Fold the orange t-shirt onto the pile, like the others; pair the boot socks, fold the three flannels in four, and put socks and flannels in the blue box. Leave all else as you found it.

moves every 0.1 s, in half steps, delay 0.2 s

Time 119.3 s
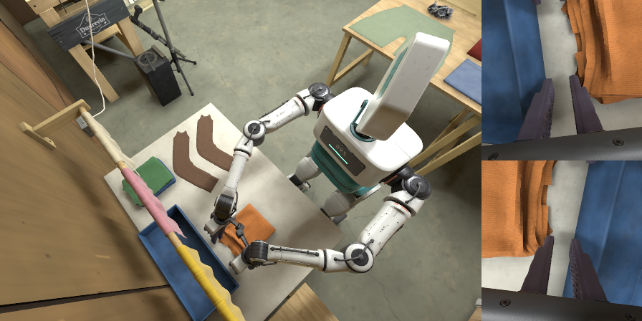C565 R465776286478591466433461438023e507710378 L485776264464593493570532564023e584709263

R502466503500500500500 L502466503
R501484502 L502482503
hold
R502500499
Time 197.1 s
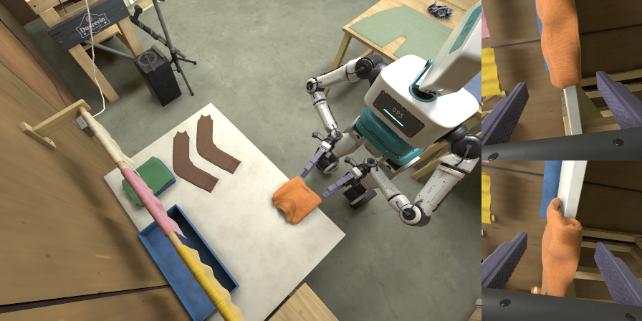C565 R570787365434505425503600504095e594766487 L592786340414505449505600503096e669755306

R470504463 L454506479498500501500
R470502463 L456500478
R472500466 L462500479
R476500471 L467500482
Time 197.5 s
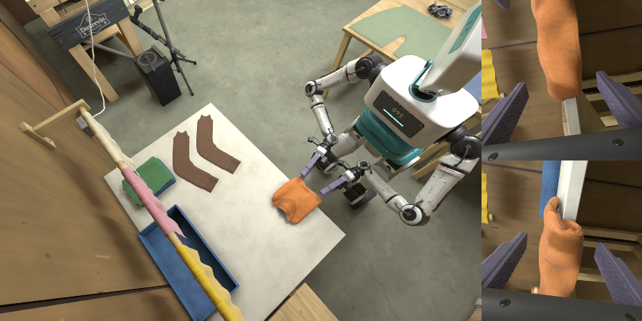C565 R564788358435505424504600503095e592767482 L583788336414504449504600502096e669756307

R482500479e488496481 L478500487
R489502488500500500487 L487500492500500497485
R495500494 L494498495
R499498498500500500473 L497498500500500500472
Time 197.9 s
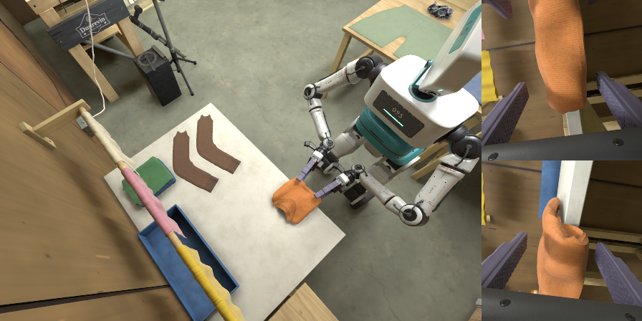C565 R560788353435505424504600503095e590767476 L577788333414505449504600502096e667755306

R500496500 L500498500
R500496500500500500484 L501498502500500500486
L500498500
R498498501500500500487 L500498500500500500487
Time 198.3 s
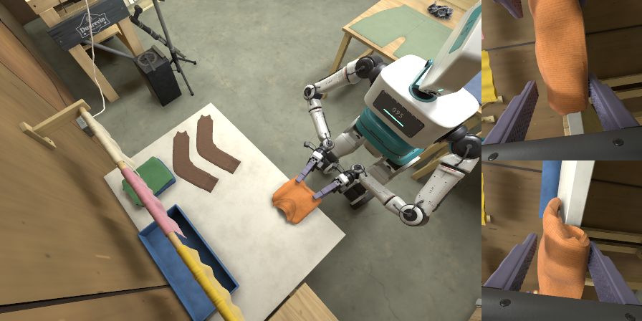C565 R559787352435505424504600503068e590767476 L576787332414505449505600502068e667754306

L500496500
R500498500500500500490 L500496500500500500490
R502496499500500500490 L499498498500500500490
R500496500500500500490 L499498498500500500490
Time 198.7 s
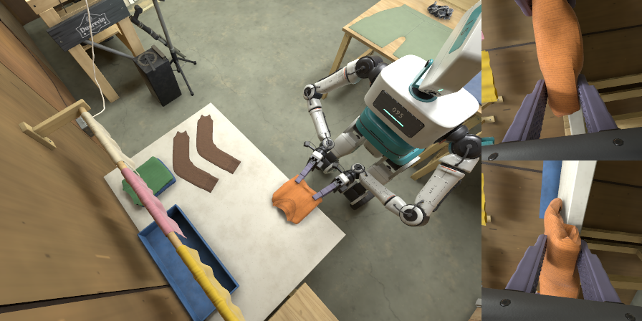C565 R559787352435505424504600503032e590767476 L576787332414505449505600502032e667754306

R500498500500500500490 L500498500500500500490
R500498500500500500490 L500498500500500500490
R500498500500500500490 L500498500
R499498498500500500490 L500496500500500500490
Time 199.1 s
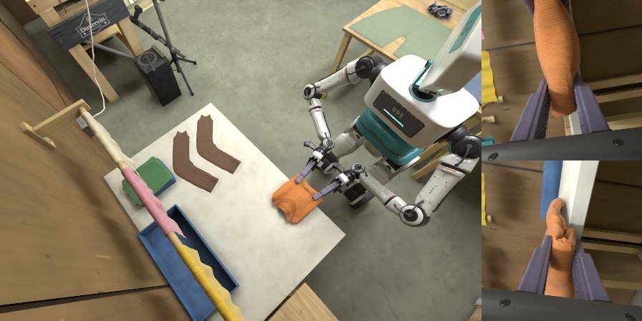C565 R559786352435505424504600503021e589767476 L576786332414505449505600502030e667754306

R499498498500500500491 L500498500500500500490
R500498500500500500493 L500500500500500500493
R500498500500500500495 L500500500500500500493
R500498500500500500495 L500500500500500500493
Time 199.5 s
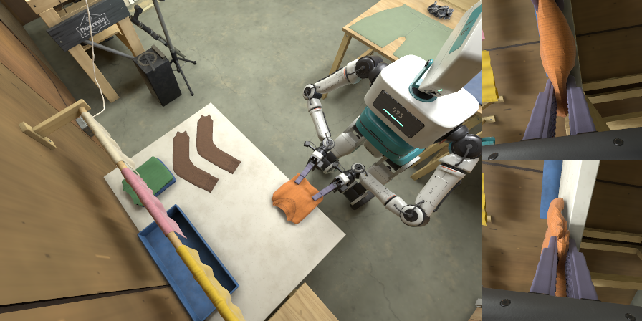C565 R559786352435505424504600503010e589767476 L576786332414505449505600502014e667753305

R500502500500500500495
hold
L500500500500500500495
L500500500500500500495
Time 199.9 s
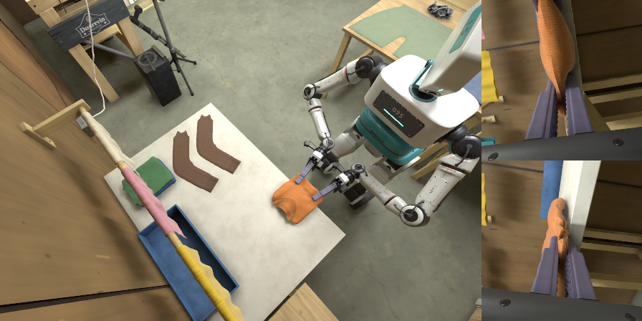C565 R559786352435505424504600503009e589767476 L576786332414505449505600502011e667753305

R500500500 L500500500500500500495
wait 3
R500496500503500498500 L500496500503500498500
R499490498508500494500 L500490500507500492500
R496478498512500486500 L498480497512500486500e496474481
R495468496516500481500 L494470495517500482500
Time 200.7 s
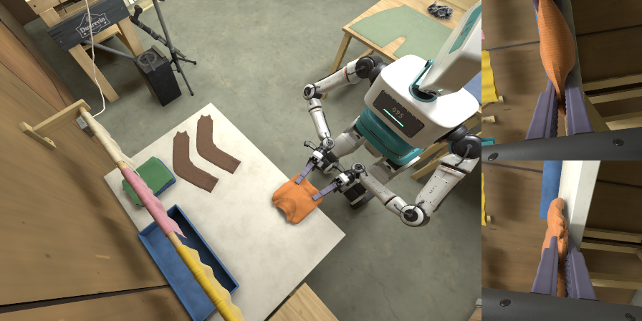C565 R559786352435506424504600504009e589767476 L576785332414506449505600503010e667753305

R494464495518500481500 L494464495517500480500
R492462493520500480500 L494462495517500480500
R492462493519500478500 L492460493517500480500
R492460493519500478500 L492460493519500478500
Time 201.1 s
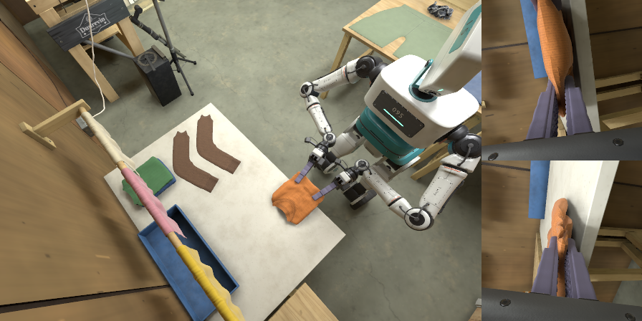C565 R558779351437522426516598515009e583762475 L575780331416522450518597514010e667747300

R493458490519500478500 L491458492519502478500
R492458489518502477500 L489456488519502478500
R489456488518502477500 L486454488519500478500e488450481
R489452488519500478500e462446449 L487452490519500478500
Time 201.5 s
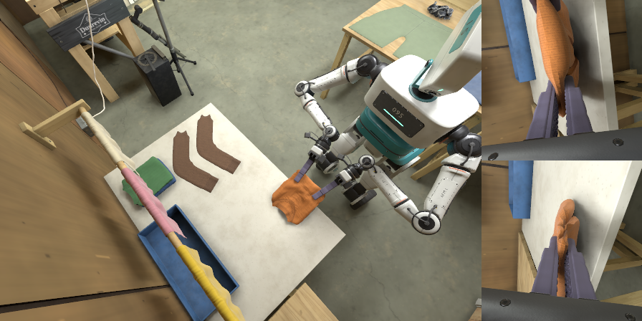C565 R556770350442542430531591528009e574754468 L573771329421542455533591527010e666739296

R490450490519500478500 L487450490517502480500
R490448490518502477500 L489448488517502480500
R491446492518504477500 L489446488517502480500
R491444494517504480500 L488444491517504480500
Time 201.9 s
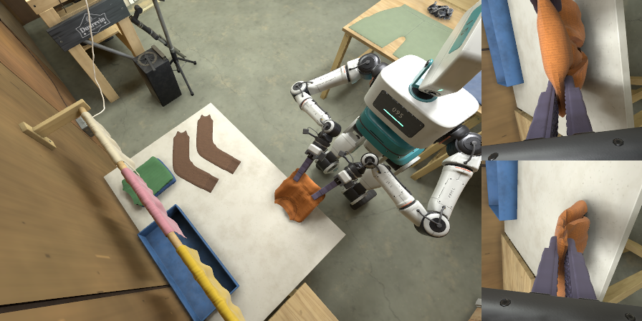C565 R553759347449560438545580540009e567744457 L570760327429559463547580538009e664728292

R492442496516504481500 L488442494516504481500
R496440498514504482500 L490440497514504482500
R501440502510504487500 L497440502510504487500
R505442506506504491500 L502442506507504490500
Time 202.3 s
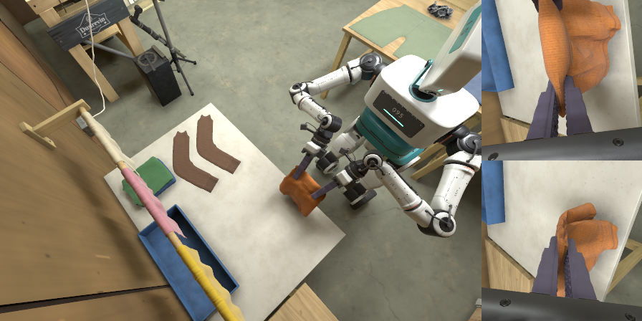C565 R551747346458574447558566548009e563732446 L568747325438574473559566546009e661719292

R507448510505502494500 L507450510
R510458513504502495500e494464492 L510458513502500496500
R508470511e492466503 L510470510
R506482508e493472508 L505480506502502499500
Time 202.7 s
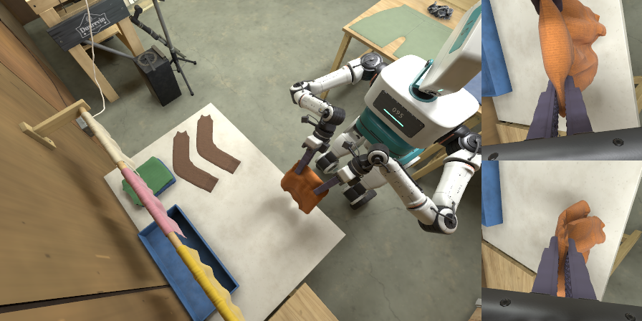C565 R552736347463580452564559550009e561723439 L568736326443580479565559548009e657711293

R502492503 L502492503502502499500
R501498502502500499500
hold
hold
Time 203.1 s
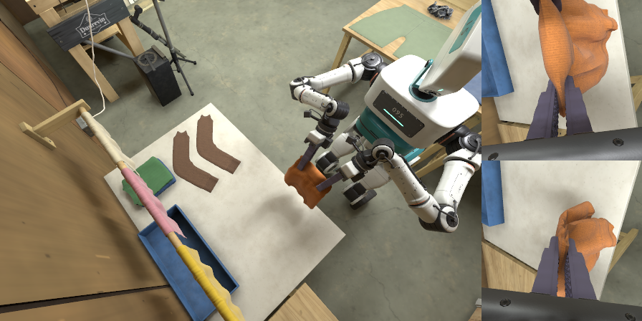C565 R554730349464581454565558550009e560717440 L569730328444581481566557548009e656708294

hold
hold
hold
hold
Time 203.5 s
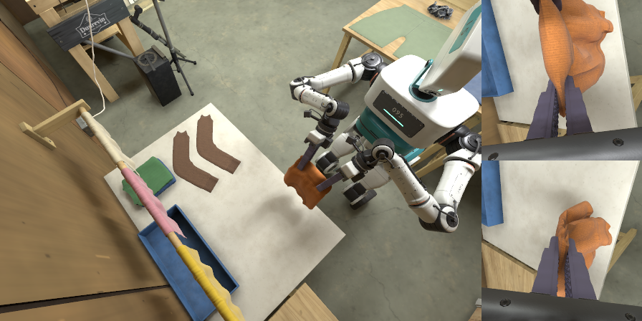C565 R554730349464581454565557550009e560717439 L569730328444581480566557548009e656708294

hold
hold
hold
hold
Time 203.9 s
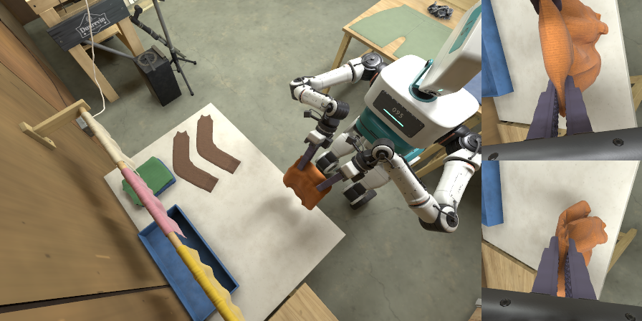C565 R554730349464581454565557550009e560717439 L569730328444581480566557548009e656708294

hold
hold
hold
hold
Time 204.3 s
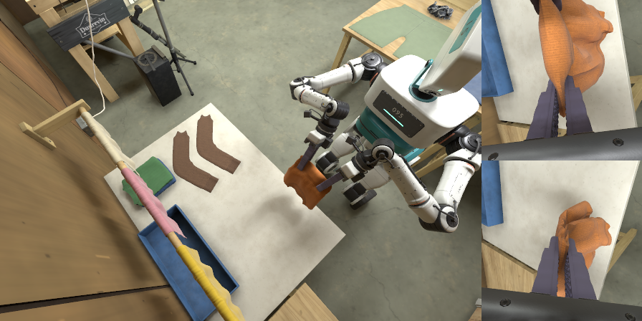C565 R554730349464581454565557550009e560717439 L569730327444581480566557548009e656708294

hold
hold
hold
hold
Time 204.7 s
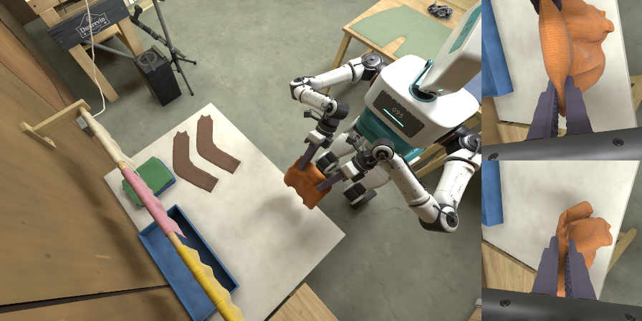C565 R554730349464581454565557550009e560717439 L569730327444581480566557548009e656708294

hold
hold
hold
hold
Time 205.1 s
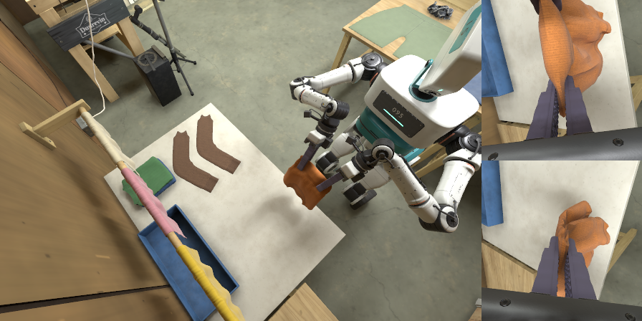C565 R554730349464581454565557550009e560717439 L569730327444581480566557548009e656708294

hold
hold
hold
hold
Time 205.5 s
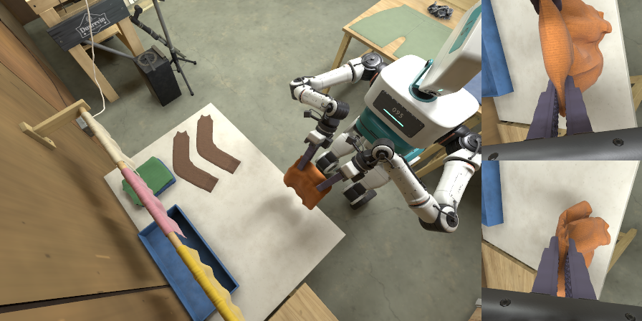C565 R554730349464581454565557550009e560717439 L569730328444581480566557548009e656708294

hold
hold
hold
hold
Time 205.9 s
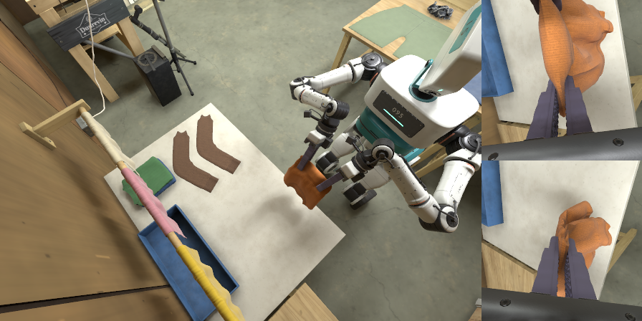C565 R554730349464581454565557550009e560717439 L569730328444581480566557548009e656708294

hold
hold
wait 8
B501500496
B501500488
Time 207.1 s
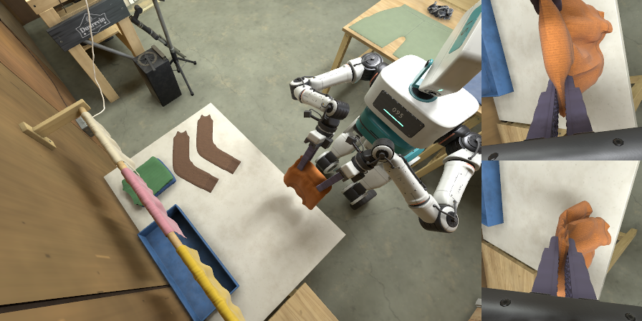C565 R554730349464581454565557550009e560717439 L569730327444581480566557548009e656708294

B500500479
R498500501 L500500503 B500500469
L500500503 B500500460
B500500452
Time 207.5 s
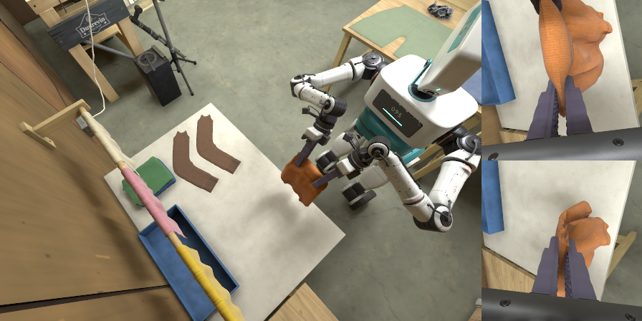C565 R551730354462581456567557547009e561717443 L565730332443581483568557545009e652708294

R500502503 L498500501 B500500444
B500500437
B500500432
B500500427
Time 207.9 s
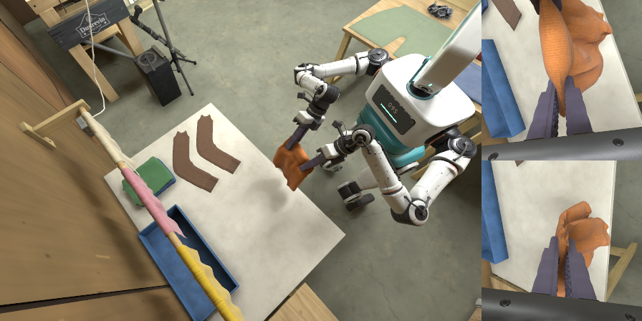C565 R544730372457581461573557538009e566717460 L555730348442581491574557536009e634708300

R501498502500502500500 B500500424
L500500503 B500500421
B500500420
R500500500 B500500420
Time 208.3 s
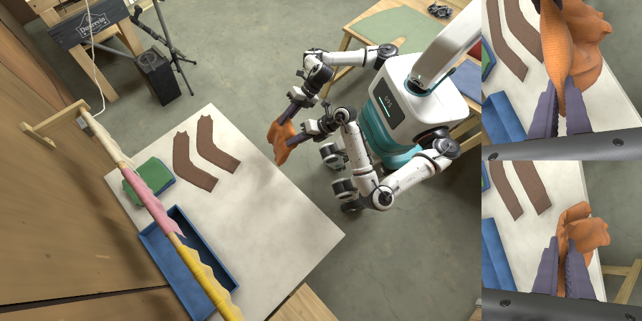C565 R537730407448581473580557518009e579717483 L543730381441581505580557517009e610708312

B500500422
B500500424
B500500427
B500500432
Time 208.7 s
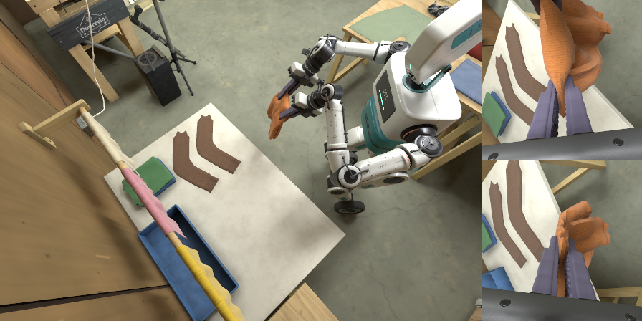C565 R539730437444581485582557501009e598717505 L539730411444581518582557499009e587708332

B500500438
R499500498 L500498497 B500500444
B500500452
B500500461
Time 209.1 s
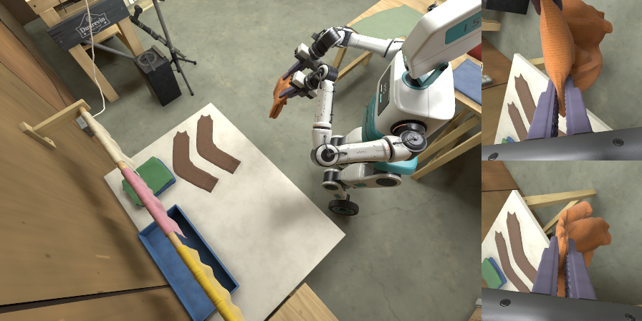C565 R548730468442581498580557482009e619717520 L541730443449581530580557480009e572708353

L499500498 B500500470
R500500497 B500500478
B500500488
R499500498500500500500 L500500497 B501500496
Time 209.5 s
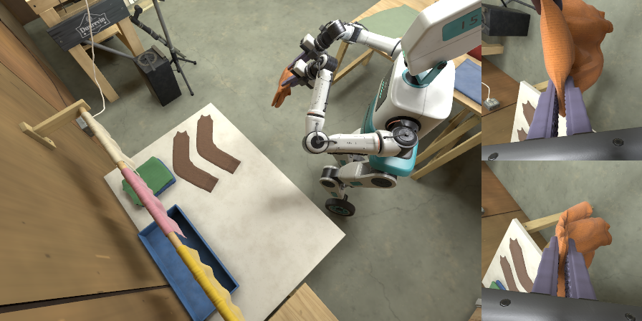C565 R554730482442581505578557473009e633717526 L545730457453581536577557471009e565708366

B506500500
B515500501
B524500500
B531500500
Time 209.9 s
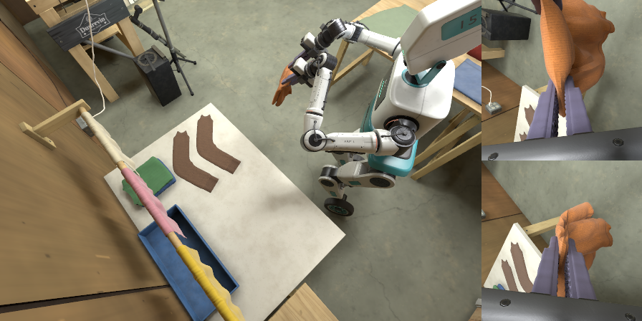C565 R554730484442581506577557472009e634717527 L545730459453581536576558471009e563708368

L498502501 B538500500
B545500500
B552500499
B557500499
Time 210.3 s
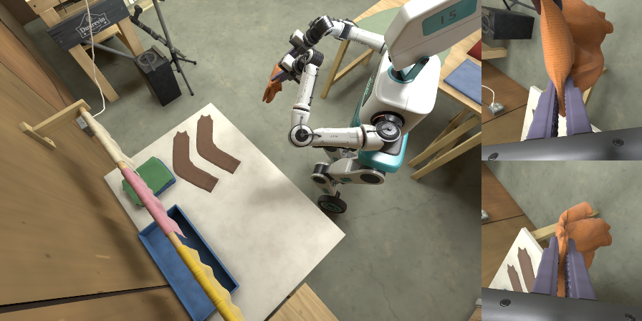C565 R540730490442581506577557472009e622717533 L531730465453581536576557471009e551708374

B561500500
B564500500
B567500499
B569500499
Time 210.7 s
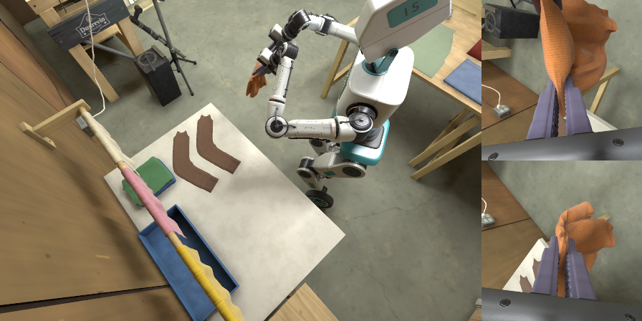C565 R517730501442581506577557472009e600717543 L508730476454581536576557470009e529708384

B570500500
B570500500
B569500500
B567500499
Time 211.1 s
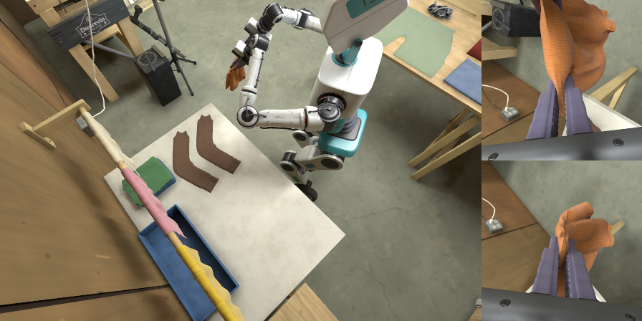C565 R493730512442581506577557472009e573717555 L483730488454581536576557470009e501708397

B564500499
B560500500
B555500500
B549500500
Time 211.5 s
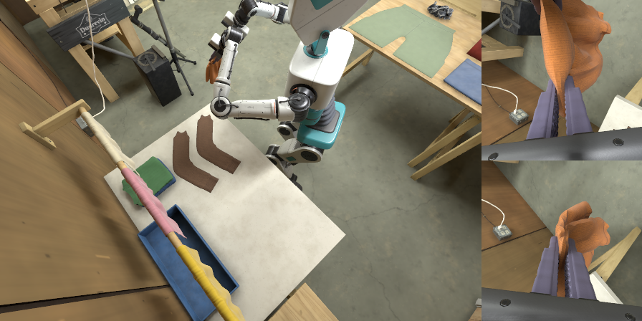C565 R463730526442581506577557472009e546717568 L453730502454581536576557470009e474708409

R502498499 B543500500
B536500500
B529500500
B521500500
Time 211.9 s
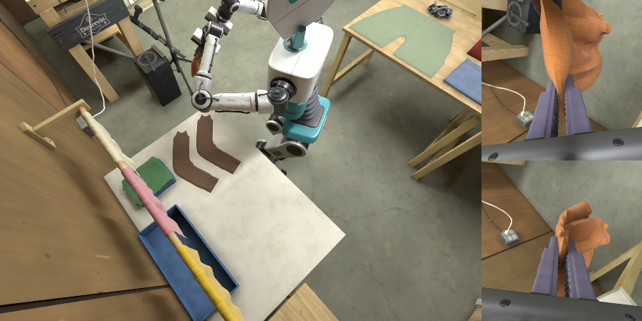C565 R444730535442581506577557472009e526717577 L434730510454581536576557470009e454708418

B513500500
hold
B501500504
B502500511
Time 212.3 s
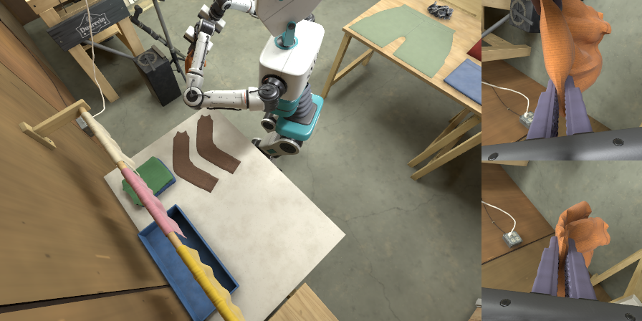C565 R436730538442581506577557472009e517717581 L427730514454581536576557470009e445708423

B505500521
R497502500 B507500529
L499500498 B509500537
B510500545
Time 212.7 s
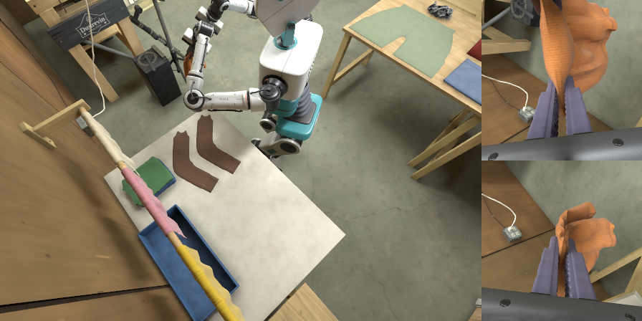C565 R434730535442581504578557475009e512717580 L425730510452581535577557473009e446708419

R499500498 L499500498 B512500552
B513501558
L500500497 B514501564
B515501569
